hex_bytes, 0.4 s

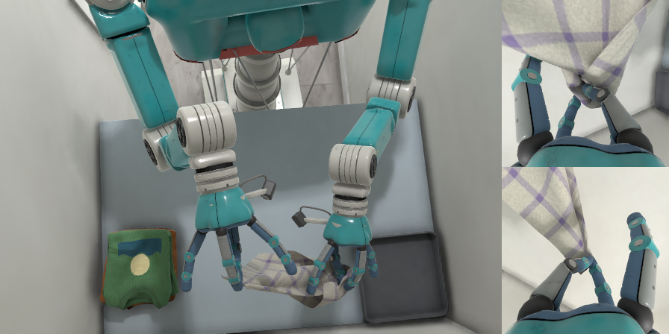R -18 586 -79, 20 18 -96, -13 -97 -21, 0, tips 0 6 120, 76 0 121, 0 9 127, -75 0 122. L 169 756 -108, -3 28 -96, -51 82 26, 0, tips 0 3 125, 75 0 122, 0 -9 125, -76 0 122. Base. Camera 1932, 0 99 13, 100 0 0

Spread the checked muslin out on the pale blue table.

800800800800800800FFF8008008008008008008008008008008008008218438027ED8047D5FFF800800800800800800800800800800800800800800800
